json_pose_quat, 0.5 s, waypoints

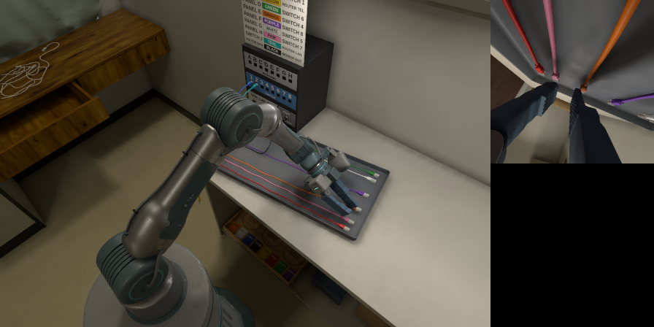R 625 -234 794, 6 -84 -54, 98 15 -13, 26. Base. Camera 61 -424 1681, 40 50 -77, 70 -71 -9
{"arm": {"position": [0.625, -0.234, 0.794], "rotation": [0.325, 0.546, 0.685, -0.355], "gripper": 0.026}, "base": [0.000, 0.000, 0.000]}

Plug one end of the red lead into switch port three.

{"arm": {"position": [0.584, -0.239, 0.801], "rotation": [0.322, 0.544, 0.687, -0.359], "gripper": 0.069}}
